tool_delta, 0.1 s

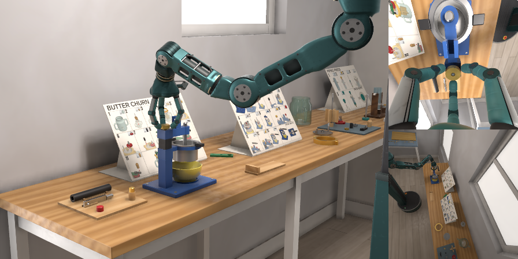R -97 334 1643, 0 100 0, 27 0 -96, 37, tips 0 -27 152, 23 13 152, -23 13 151. Base. Camera 567, 0 21 98, 100 0 0

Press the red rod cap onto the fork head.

R500500500500500500506t500497500i503501500m497501501
